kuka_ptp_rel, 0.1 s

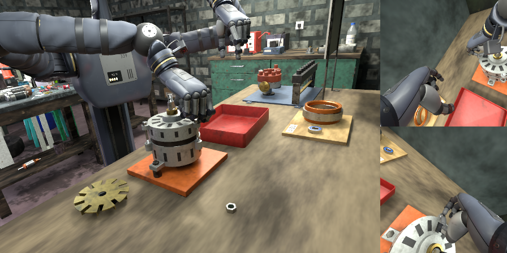R joints 108 25 -105 98 72 -62 65, 585 -22 141, 0 0 -100, 96 28 0, 0, tips 18 36 106, 18 57 108, 7 43 68, -10 40 60, -21 40 55. L joints 97 50 -64 113 79 -92 46, 512 178 274, 0 0 -100, -97 25 0, 45, tips 15 -6 125, 15 -87 125, 6 -44 74, -10 -40 66, -21 -39 60. Torso joints 609. Camera 1002 -344 345, -75 55 -37, 62 78 -9

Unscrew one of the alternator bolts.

R: PTP_REL {A1 -0.04, A2 0.15, A3 0.12, A4 0.00, A5 0.33, A6 0.21, A7 -0.75}
R: SET_middle({middle_x 0.0, middle_y 0.0, middle_z -1.0})
R: SET_ring({ring_x 0.1, ring_y 0.5, ring_z -1.6})
R: SET_little({little_x -0.3, little_y -0.1, little_z -1.3})
